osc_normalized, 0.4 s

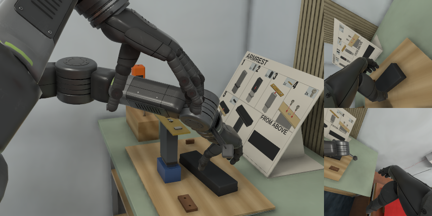R 556 -64 1060, 0 0 -100, 100 0 0, 96, tips 15 -12 123, 21 106 124, 4 106 125, -13 107 122, -28 104 102. L 737 248 787, -16 39 -91, -93 -37 0, 76, tips 15 -1 124, 21 -93 125, 4 -92 126, -13 -93 122, -28 -94 108. Camera 527 -570 1236, 8 94 -34, 100 -8 0

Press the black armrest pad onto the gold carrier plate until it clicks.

[0.000, 0.000, 0.000, 0.000, 0.000, 0.000, -1.00, 0.000, 0.000, 0.000, 0.000, 0.000, 0.000, 0.000, 0.000, 0.000, 0.000, 0.000, 0.000, 0.000, 0.000, 0.000, 0.002, -0.001, -0.018, 0.000, 0.000, 0.000, -0.59, 0.000, 0.000, 0.000, 0.000, 0.000, 0.000, 0.000, 0.000, 0.000, 0.000, 0.000, 0.000, 0.000, 0.000, 0.000]
